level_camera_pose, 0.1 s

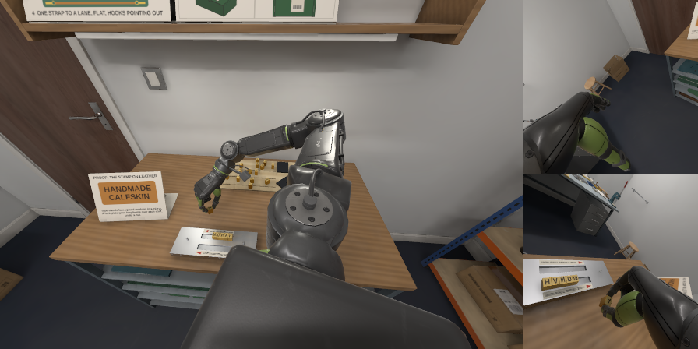R -188 513 386, -11 99 -9, -77 -14 -62, 5, tips 15 33 124, 16 61 125, 7 45 62, -10 42 56, -22 42 51. L -429 212 -301, 0 100 0, 94 0 -34, 96, tips 15 12 123, 21 -106 124, 4 -106 125, -13 -107 122, -28 -104 102. Base. Head -70 42. Camera 597, 0 67 74, 100 0 0
R453628346489599491423486438005t500500500i500500500m500500500r500500500l500500500 L393553175500600500594500466096t500500500i500500500m500500500r500500500l500500500 B500500500 E500500

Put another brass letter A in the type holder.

R453629339491599487444484419000t501510497i501490497
